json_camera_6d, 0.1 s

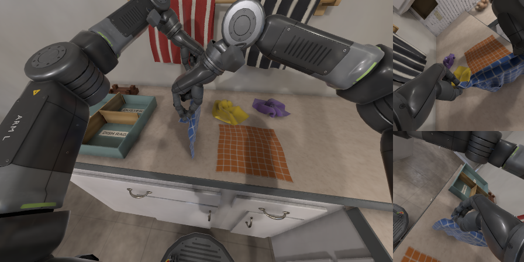R -22 -47 372, 0 72 70, -99 -9 9, 0, tips 19 48 121, 26 57 126, 6 51 123, -10 43 56, -22 42 51. L -13 -209 493, 1 72 70, -100 -2 4, 0, tips 11 -42 124, 17 -52 126, 6 -45 63, -10 -43 56, -22 -42 51. Base. Head 8 42. Camera 429, 0 -72 -70
{"right": {"position": [-0.022, -0.047, 0.372], "rotation": [-0.131, 0.691, -0.711, -0.991, -0.091, 0.095], "gripper": 0.000, "thumb": [0.019, 0.048, 0.121], "index": [0.026, 0.057, 0.126], "middle": [0.006, 0.051, 0.123], "ring": [-0.010, 0.043, 0.056], "little": [-0.022, 0.042, 0.051]}, "left": {"position": [-0.013, -0.209, 0.493], "rotation": [-0.039, 0.695, -0.717, -0.999, -0.019, 0.036], "gripper": 0.000, "thumb": [0.011, -0.042, 0.124], "index": [0.017, -0.052, 0.126], "middle": [0.006, -0.045, 0.063], "ring": [-0.010, -0.043, 0.056], "little": [-0.022, -0.042, 0.051]}, "base": [0.000, 0.000, 0.000], "head": [0.139, 0.732]}

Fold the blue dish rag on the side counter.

{"right": {"position": [-0.021, -0.064, 0.348], "rotation": [-0.131, 0.690, -0.712, -0.991, -0.089, 0.096], "gripper": 0.000, "thumb": [0.021, 0.079, 0.101], "index": [0.019, 0.033, 0.115], "middle": [0.005, 0.035, 0.113], "ring": [-0.010, 0.044, 0.056], "little": [-0.021, 0.042, 0.051]}, "left": {"position": [0.001, -0.224, 0.469], "rotation": [-0.049, 0.696, -0.717, -0.999, -0.027, 0.043], "gripper": 0.000, "thumb": [0.018, -0.063, 0.115], "index": [0.020, -0.029, 0.115], "middle": [0.006, -0.045, 0.063], "ring": [-0.010, -0.044, 0.055], "little": [-0.021, -0.041, 0.051]}, "base": [0.000, 0.000, 0.000], "head": [0.140, 0.732]}
